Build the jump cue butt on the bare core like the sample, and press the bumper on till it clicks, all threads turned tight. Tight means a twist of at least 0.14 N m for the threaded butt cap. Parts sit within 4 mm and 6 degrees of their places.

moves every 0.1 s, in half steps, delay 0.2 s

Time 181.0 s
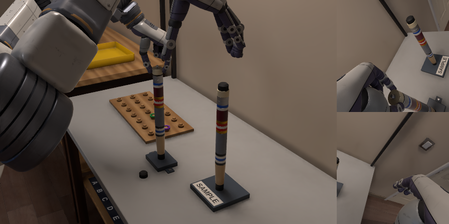C526 R510550411500600500598500519096t515488623i521606624m504606625r487607622l472604602e455543341 L488592508500600501401500517013t517473624i516435625m507455563r490458557l478458551e397550563

L501500506498542500500e511544514
L501500506500568502500e526562514
L502500508499580502500
L504500507498566500500
L503498505498544500500
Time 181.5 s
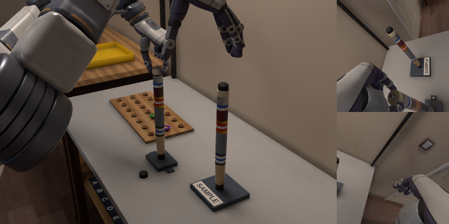C526 R509549411500600500598500519096t515488623i521606624m504606625r487607622l472604602e455543341 L487592508500600501419500559013t517473624i516435625m507455563r490458556l478458551e401561565

L503498505498536500500
L503500505499534502500
L503500505500534502500
L503500505500544502500
L503500505500570502500e551504474
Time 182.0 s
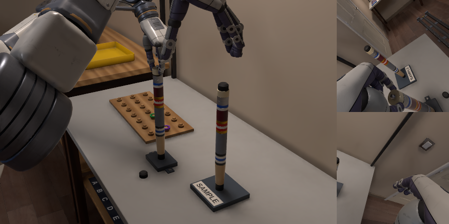C526 R509549411500600500598500519096t515488623i521606624m504606625r487607622l472604602e455543341 L487592508500600500449500586013t517472624i516435625m507455563r490458556l478458551e407564564

L505500505499594502500
L505500505499604502500
L505500503500606502500e583492433
L505500503500606502500t496485496r500499500
L504498501500590502500e563484434
